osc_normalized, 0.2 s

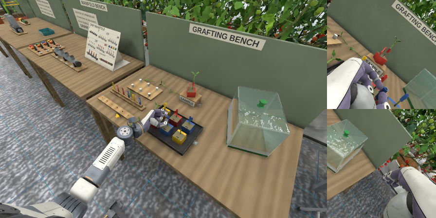R 392 -517 411, 0 0 -100, 100 0 0, 96, tips 15 -12 123, 21 106 124, 4 106 125, -13 107 122, -28 104 102. L 615 123 106, 28 -95 -16, -96 -27 -10, 1, tips 18 -34 106, 19 -54 107, 6 -44 65, -10 -41 59, -21 -40 53. Base. Head 15 45. Camera 128 21 666, 68 18 -71, 26 -97 0

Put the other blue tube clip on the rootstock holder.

[0.000, 0.000, 0.000, 0.000, 0.000, 0.000, -1.00, 0.000, 0.000, 0.000, 0.000, 0.000, 0.000, 0.000, 0.000, 0.000, 0.000, 0.000, 0.000, 0.000, 0.000, 0.000, -0.001, 0.000, 0.057, 0.000, 0.000, 0.000, 1.00, 0.000, 0.000, 0.000, 0.000, 0.000, 0.000, 0.000, 0.000, 0.000, 0.000, 0.000, 0.000, 0.000, 0.000, 0.000, 0.000, 0.000, 0.000, 0.000, 0.000]
